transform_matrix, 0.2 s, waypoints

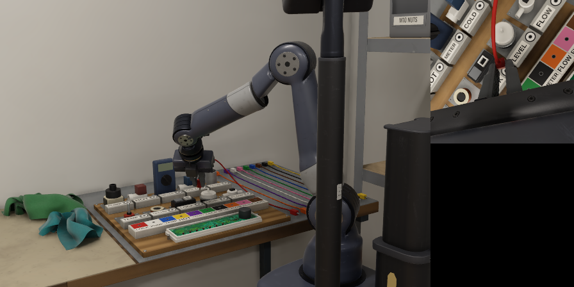R 483 110 108, 40 -41 -82, -73 -68 -1, 13. Base. Camera -724 911 547, 79 -57 -22, -59 -81 -3
matrix: 0.556 -0.729 0.400 0.483 -0.600 -0.684 -0.414 0.110 0.575 -0.010 -0.818 0.108; gripper: 0.013
base: 0.000 0.000 0.000

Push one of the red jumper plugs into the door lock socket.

matrix: 0.561 -0.726 0.398 0.479 -0.597 -0.687 -0.414 0.114 0.574 -0.005 -0.819 0.091; gripper: 0.000
